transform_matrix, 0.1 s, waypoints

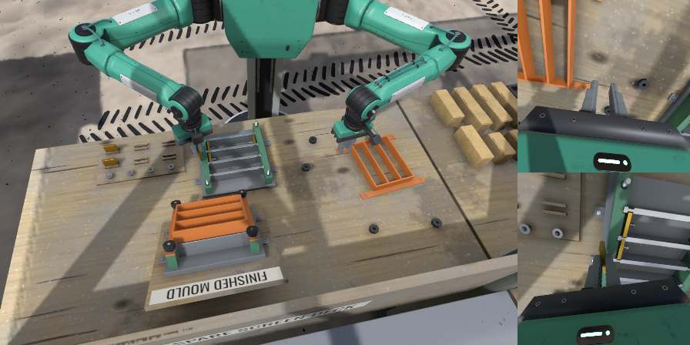R 558 -242 110, 0 0 -100, -48 88 0, 7. L 557 243 115, 0 0 -100, 29 -96 0, 19. Base. Camera 1189 -58 953, -54 2 -84, 1 100 1
right matrix: -0.877 -0.481 -0.002 0.558 -0.481 0.877 -0.003 -0.242 0.003 -0.002 -1.000 0.110; gripper: 0.007
left matrix: 0.956 0.293 -0.001 0.557 0.293 -0.956 0.000 0.243 -0.001 0.000 -1.000 0.115; gripper: 0.019
base: 0.000 0.000 0.000

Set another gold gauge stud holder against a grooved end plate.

right matrix: -0.982 -0.189 0.001 0.577 -0.189 0.982 -0.004 -0.187 -0.001 -0.004 -1.000 0.109; gripper: 0.000
left matrix: 0.956 0.293 -0.001 0.556 0.293 -0.956 -0.001 0.243 -0.001 0.000 -1.000 0.115
